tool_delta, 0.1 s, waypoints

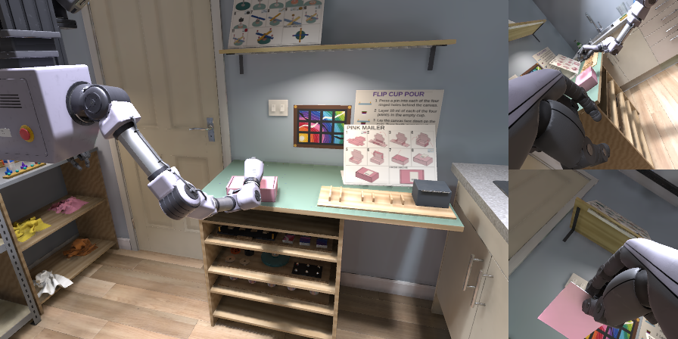R -26 465 1256, 11 29 95, 4 -96 29, 0, tips 15 42 123, 21 53 125, 5 52 125, -12 43 56, -28 40 51. L -754 434 1263, 34 94 -3, -94 35 8, 17, tips 15 -24 124, 22 -68 125, 5 -44 74, -11 -40 66, -27 -38 60. Base. Camera 1448, -1 36 93, 100 4 0

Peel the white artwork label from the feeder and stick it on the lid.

R499500500501500499500t502513495i499490496m500493496r500500500l500500500 L500499501501501501501t500500500i500500500m500500500r500499500l500500500 B501499500
